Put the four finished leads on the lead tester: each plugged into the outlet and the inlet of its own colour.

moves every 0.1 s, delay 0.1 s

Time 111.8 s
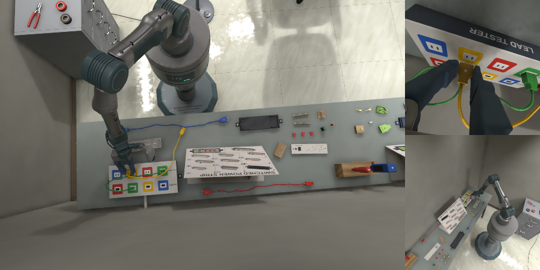C582 R412805247507577436600499509028e427670326

R502507500
R502509501500501500500
R501507502
R501507502
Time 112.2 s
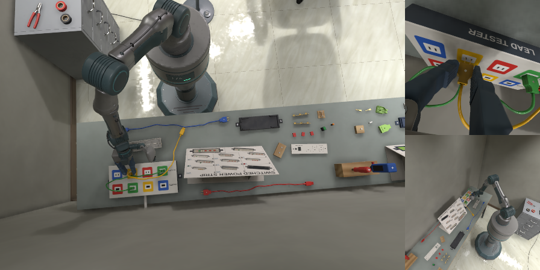C582 R413807247506576435600499509028e427673324

hold
hold
hold
R500508501
R500515501
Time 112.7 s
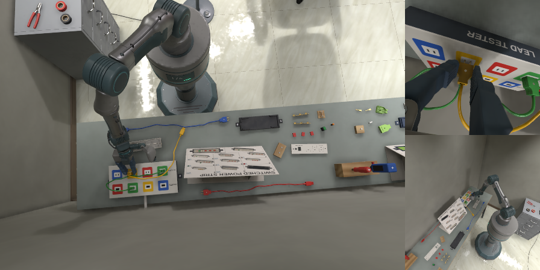C582 R413808247506576436600499509028e427673324

R500521501
R500521502
R500525502
R500526502
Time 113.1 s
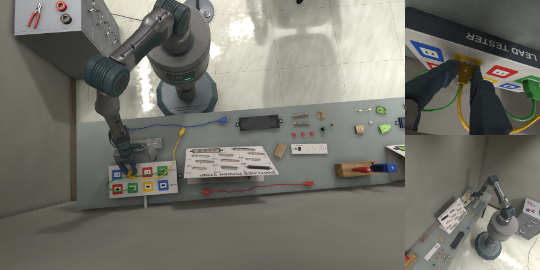C582 R413810247506575434600500509028e426677323

R501517502
R501510502
R501503502
R501498502
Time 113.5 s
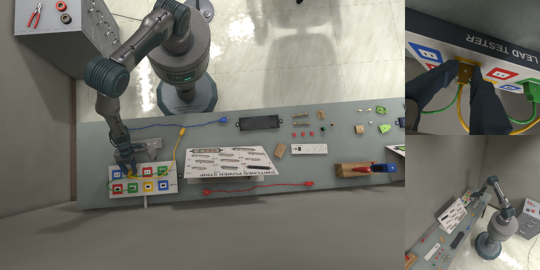C582 R413811247506575434600500509028e426676323

R500496502
hold
hold
R501497502500500500500
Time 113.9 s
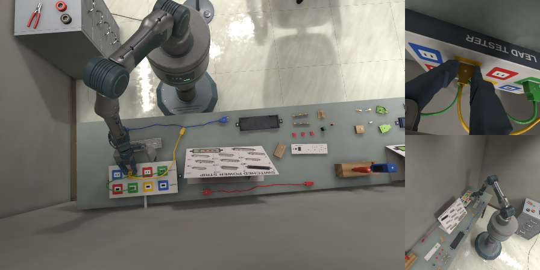C582 R413811247507576436600499509028e427675323

hold
hold
hold
R501498502500500500513
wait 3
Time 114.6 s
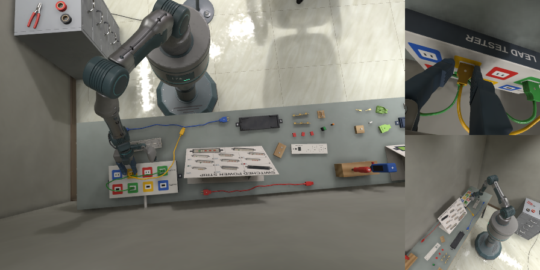C582 R413810247507576436600499509041e427675323

hold
hold
R503487513502502500492
R507475525504503501500
R519469537510506503500
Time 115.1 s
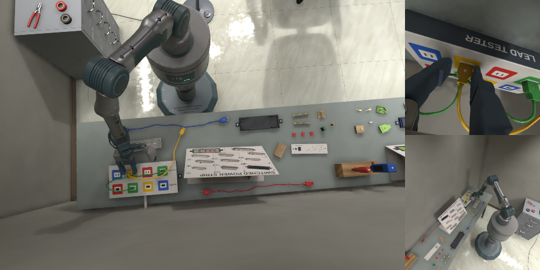C582 R414806251505578438600499507040e428669326

R533476542516508505500
R546485542521508506500
R552493540523507505500
R556499539524506503500
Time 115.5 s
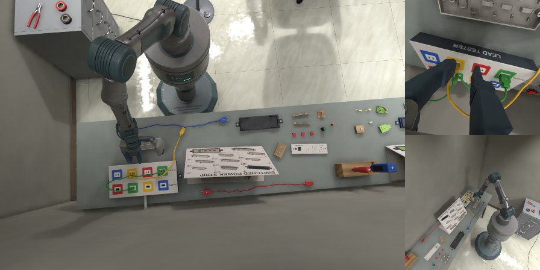C582 R426800265495589455600504498033e445654330

R558503538525506502500
R561505539525506501500
R564507538526506498500
R563509538527507495500
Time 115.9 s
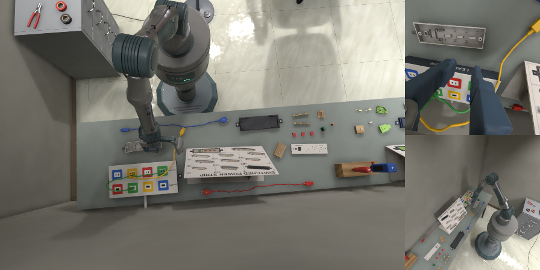C582 R449801279490599487599509491033e462652328

R561512537527508492500
R554519534527509491500
R545525529525510490500
R530530522520509491500
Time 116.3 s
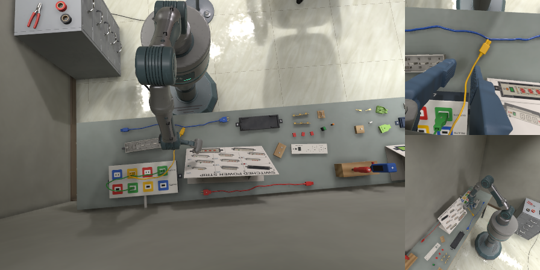C582 R471807292500597523598504482033e471662320

R516529515514507493500
R506519508508504496500
R502508503
hold
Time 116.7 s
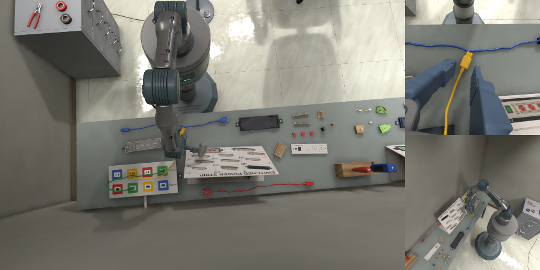C582 R477817297510591539597501474033e470673314

hold
R500499501
R500503502500501500500
R500512505
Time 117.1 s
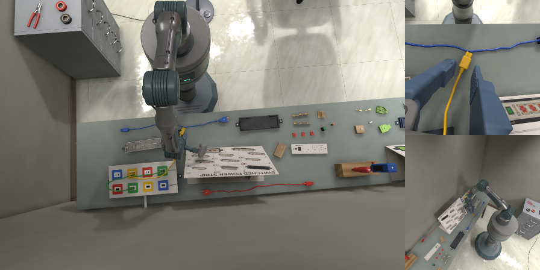C582 R477817297510591539597500474033e470673313

R499517508500501500500
R498515510500501500500
R498510509
R500507507
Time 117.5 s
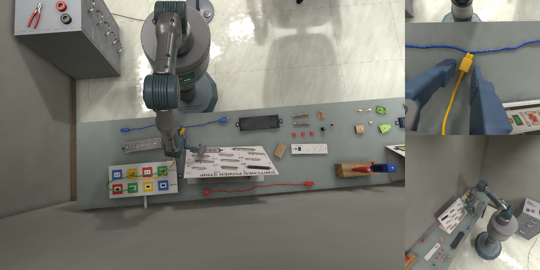C582 R477823300511591539596500473033e469677312

R501505504
hold
hold
R500498501500500500479
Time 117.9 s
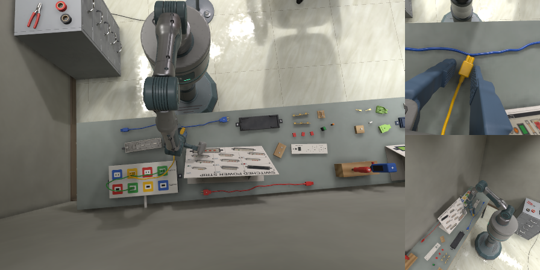C582 R477825301511591539596500472033e470678311

hold
R500499501
hold
hold
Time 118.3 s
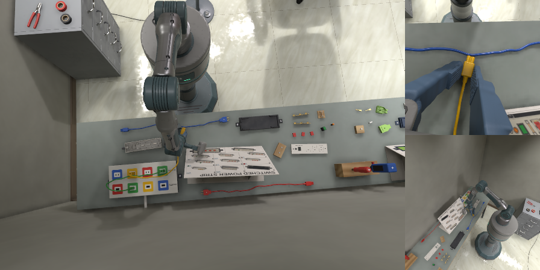C582 R477825301511591539596500472020e469678311

hold
R500499501499500500490
hold
R500495500498499500500
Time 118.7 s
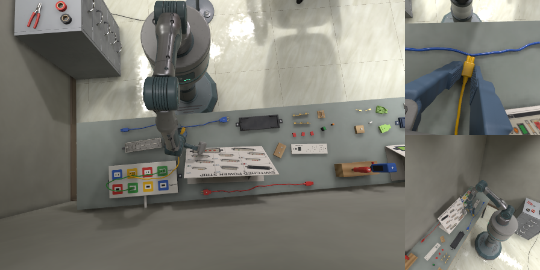C582 R477825301511591539596500472020e469678311

R499480498494496502500
R496464494486494504500
R490453485478492505500
R482452476472491505500
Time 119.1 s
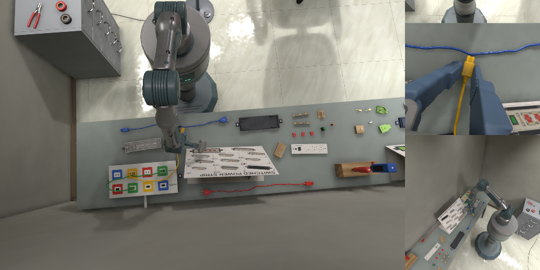C582 R475816299506596527598500478020e471663319

R474456464470491505500
R468463456469493505500
R464469450468495504500
R462473447467496503500
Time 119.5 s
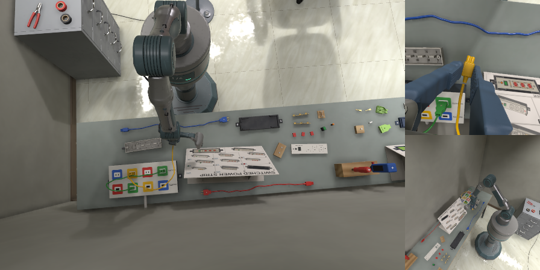C582 R465799284498599486599500489020e466648332

R460474445467496502500
R457475443468496502500
R457479443468496502500
R459485442468495501500
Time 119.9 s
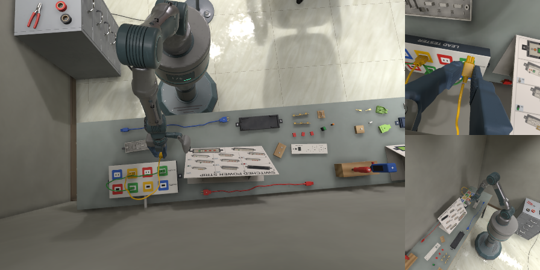C582 R449789262498584446600499495020e455649332

R463496441469495500500
R469508443470494499500
R479523450473493498500
R488533461478493498500
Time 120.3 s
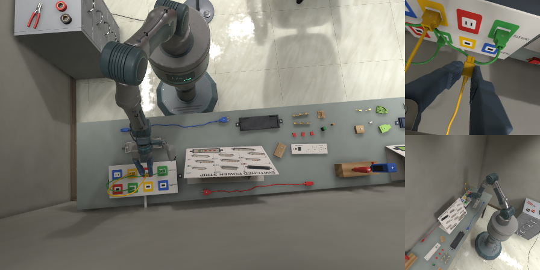C582 R435789239504555417600499504020e441668321

R496535474486495498500
R501530484492497499500
R502518493
hold
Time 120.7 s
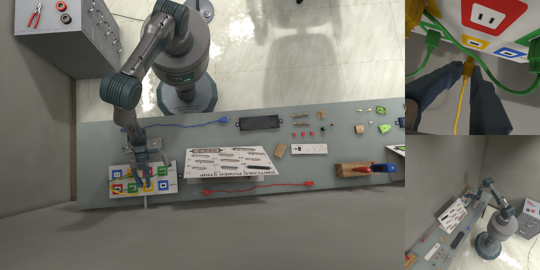C582 R433801228511539409599498511020e436687314

hold
hold
hold
hold
